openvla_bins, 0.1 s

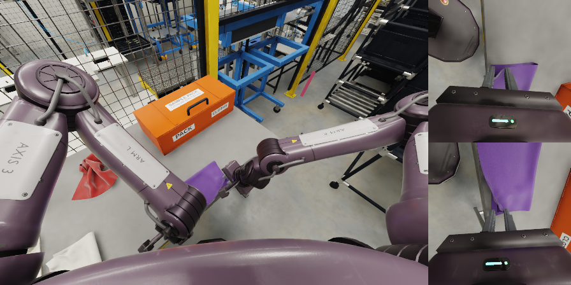R 54 146 634, -29 28 92, -61 -79 5, 19. L -126 267 544, -18 42 89, -58 -77 24, 22. Base. Head -6 53. Camera 621, 0 -60 -80

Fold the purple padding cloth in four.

129 129 126 128 128 128 54 130 129 127 125 130 128 57 128 128 128 128 128
